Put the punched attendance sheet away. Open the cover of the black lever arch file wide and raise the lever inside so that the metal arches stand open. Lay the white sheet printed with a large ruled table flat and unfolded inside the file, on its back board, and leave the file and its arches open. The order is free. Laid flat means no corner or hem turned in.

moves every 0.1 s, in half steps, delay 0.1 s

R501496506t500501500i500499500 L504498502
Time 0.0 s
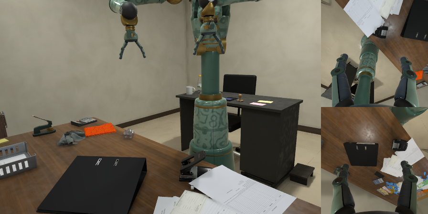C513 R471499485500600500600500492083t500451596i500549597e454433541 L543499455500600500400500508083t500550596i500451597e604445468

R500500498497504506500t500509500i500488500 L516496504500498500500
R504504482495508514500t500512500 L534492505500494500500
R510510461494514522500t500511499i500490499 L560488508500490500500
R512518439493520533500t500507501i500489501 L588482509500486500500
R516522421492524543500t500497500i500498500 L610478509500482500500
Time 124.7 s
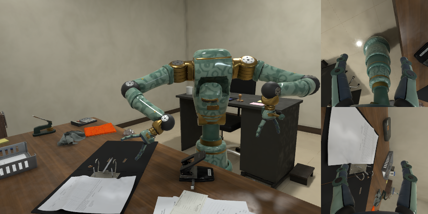C513 R466584448417547470456412485083t500450596i500549597e464536504 L603581461500600500404500474083t500550596i500451597e658540491

hold
hold
hold
hold
hold
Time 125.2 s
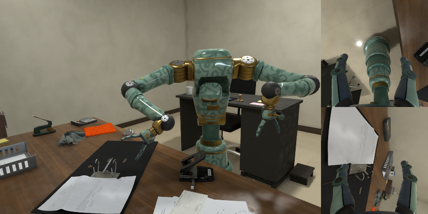C513 R466584448417547470456412485083t500450596i500549597e464537504 L603581461500600500404500474083t500550596i500451597e658540491

done
